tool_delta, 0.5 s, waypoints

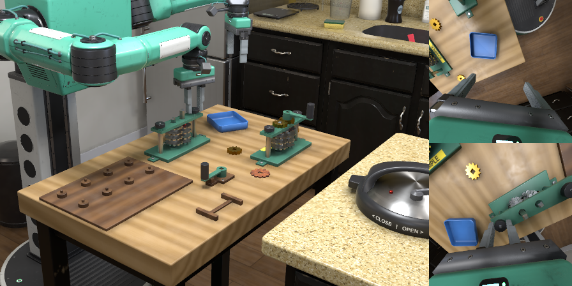R -49 596 1632, 1 100 0, -84 1 -54, 27. L 77 496 1853, 1 100 -2, -31 2 95, 110. Base. Camera 699, 1 40 92, 100 -1 0

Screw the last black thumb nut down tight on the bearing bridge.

R500500500500499577491 L500500500 B500500500
